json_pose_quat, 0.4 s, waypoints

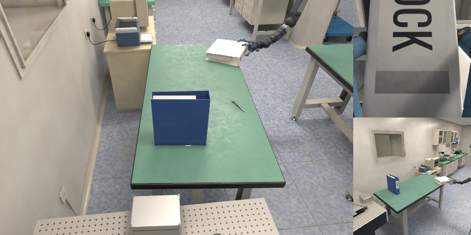R 443 -289 36, 83 -56 -4, -39 -62 68, 111, tips 0 -62 147, 64 1 147, 1 64 147, -59 0 147. Base. Camera 2455 731 1049, -58 -51 -64, -66 75 0
{"arm": {"position": [0.443, -0.289, 0.036], "rotation": [0.433, 0.718, 0.058, 0.542], "gripper": 0.111, "thumb": [0.000, -0.062, 0.147], "index": [0.064, 0.001, 0.147], "middle": [0.001, 0.064, 0.147], "ring": [-0.059, 0.000, 0.147]}, "base": [0.000, 0.000, 0.000]}

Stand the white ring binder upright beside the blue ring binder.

{"arm": {"position": [0.443, -0.289, 0.037], "gripper": 0.084, "thumb": [0.000, -0.031, 0.143], "index": [0.011, -0.002, 0.134], "middle": [-0.002, 0.012, 0.134], "ring": [-0.010, 0.003, 0.134]}}
